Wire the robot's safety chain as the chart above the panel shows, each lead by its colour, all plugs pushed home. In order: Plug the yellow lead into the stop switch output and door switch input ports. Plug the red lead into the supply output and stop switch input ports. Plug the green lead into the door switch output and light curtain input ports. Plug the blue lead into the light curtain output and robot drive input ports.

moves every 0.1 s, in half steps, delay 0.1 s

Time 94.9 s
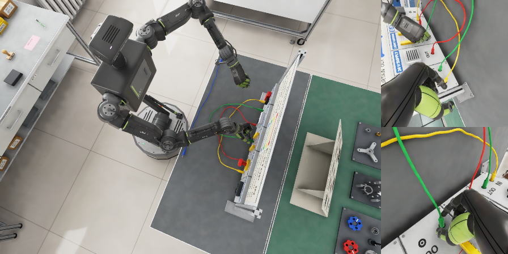C571 R559802331561553442531551580016t514525624i515569625m507544568r489542560l478539554e453770321 L563789416579561507502486599016t515475624i515432625m507456574r490460566l479461560e490736499

R431484512502514496500m500500502r501498504l500500502 L445498565495458497500e458526547
R410478509505528489500i500499500m500500502r500499505l500500502 L442498572495458497500e457512546
R394482506507542485500m500500502 L441502574495458497500
R387484500508546484500l501500502 L443506575495460497500
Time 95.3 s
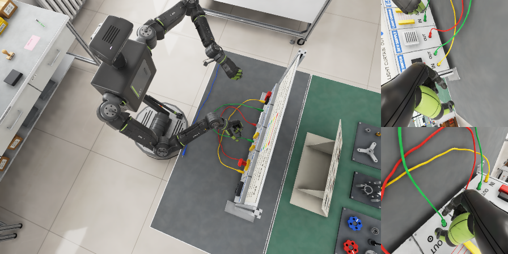C571 R540799333552551432550546573016t515525624i515568625m506544572r490540565l478539557e442781314 L551790432574561528471492595016t515475624i515432625m507456574r490460566l479461560e480740510

R388486494508546484500m500500502l501500502 L445508576496460498500
R388490490508546484500m500500502 L447510577496458498500
R387490487508546484500l500500502 L448510577496458498500
R387492483508546484500l500500501 L462512577496456498500
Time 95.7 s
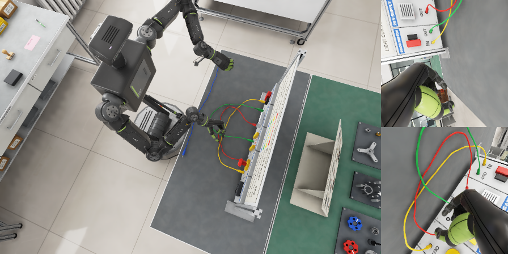C571 R515796331534550421577534555015t515525624i515568625m506543574r490540566l479539559e429791312 L539792450564561547443496582016t515475624i515432625m507456574r490460566l479461560e471740517

R388492481507546485500 L477514573496454500500
R389494477507548485500 L484514563496452500500
R390496475508550484500 L480514552496452498500
R395498473508552482500e446536526 L478510534496458498500
